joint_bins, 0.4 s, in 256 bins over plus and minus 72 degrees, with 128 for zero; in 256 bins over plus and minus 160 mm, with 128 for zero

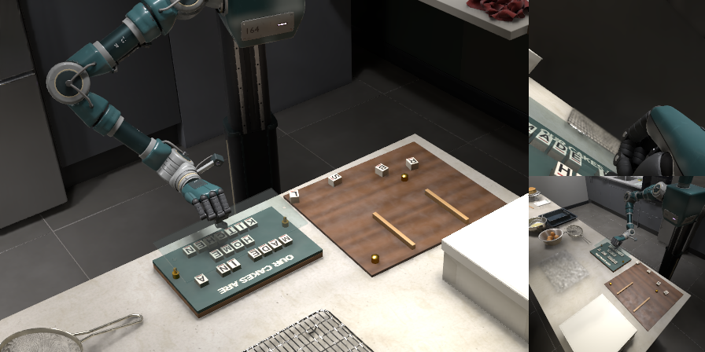R joints 30 68 -96 111 -79 -58 137, 430 -206 76, 70 19 -69, 66 18 73, 0, tips 18 30 111, 21 31 84, 5 30 84, -10 40 66, -21 39 60. Torso joints 891. Base. Camera 1938 -491 1268, -80 20 -57, 29 95 -7

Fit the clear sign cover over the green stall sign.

129 127 129 128 134 131 124 1 128 128 128 128 128 128 128 128 128 128 128 128 128 128 128 128 128 128 128
